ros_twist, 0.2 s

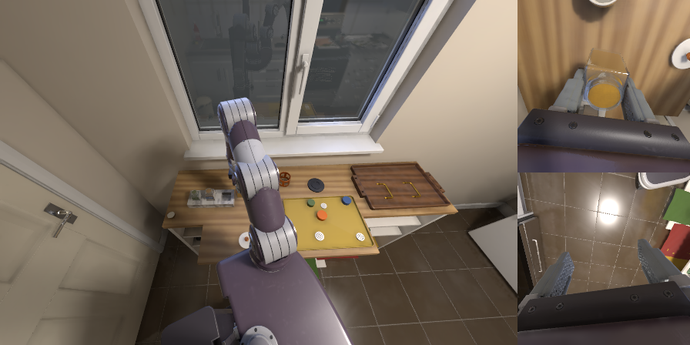R 238 -498 1083, 0 0 -100, 0 100 0, 94. L 82 560 1023, 2 0 -100, -42 -91 0, 54. Base. Head 67 52. Camera -30 70 1760, 25 57 -78, 92 -40 0

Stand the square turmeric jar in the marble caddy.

right_twist: {linear: {x: -0.002, y: 0.000, z: 0.001}, angular: {x: 0.00, y: 0.00, z: 0.00}}
right_gripper: {position: 0.094}
left_twist: {linear: {x: -0.216, y: 0.137, z: 0.009}, angular: {x: -0.01, y: 0.00, z: 0.15}}
left_gripper: {position: 0.045}
cmd_vel: {linear: {x: 0.000, y: 0.000}, angular: {z: 0.00}}
head: {pan: 0.00, tilt: 0.00}
